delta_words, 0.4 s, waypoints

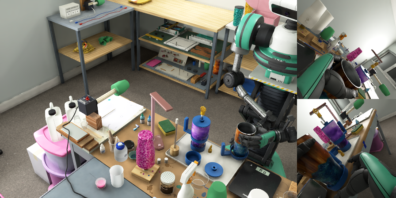R 475 1015 1025, -42 30 -85, -89 4 46, 70, tips 15 -12 123, 15 103 125, 6 43 74, -10 40 66, -21 39 60. L 451 888 984, -86 2 51, 51 2 86, 74, tips 18 -1 124, 20 -90 125, 4 -89 125, -13 -90 122, -28 -92 108. Base. Camera 1051, 0 58 81, 100 0 0

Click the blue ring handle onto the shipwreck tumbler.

R left 12 down 7 near 24 tipaway 0 open 1t500500500i500503499m500500500r500500500l500500500 L up 1 tipaway 0 close 15t501434481i500538494m501521497r501509499l502502501
